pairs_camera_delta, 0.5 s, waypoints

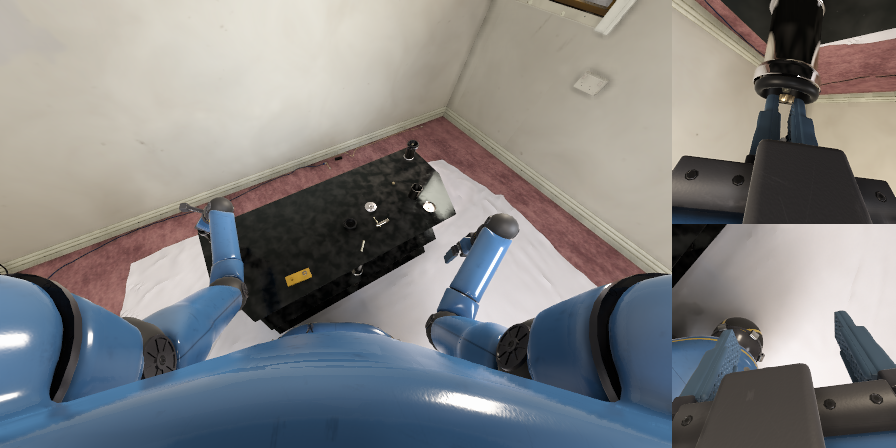R 450 125 801, 0 52 85, 100 0 0, 94. L -539 5 897, -69 26 67, -18 84 -51, 12. Base. Head 0 58. Camera 1318, 0 -52 -85

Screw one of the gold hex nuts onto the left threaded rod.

L: position x=-1 y=+0 z=+1 rotation rx=+0.1 ry=-10.9 rz=-17.6 grip=-12 | base forward=+0 left=+0 turn_left=+0.0 | head pan=+0.1 tilt=+0.0
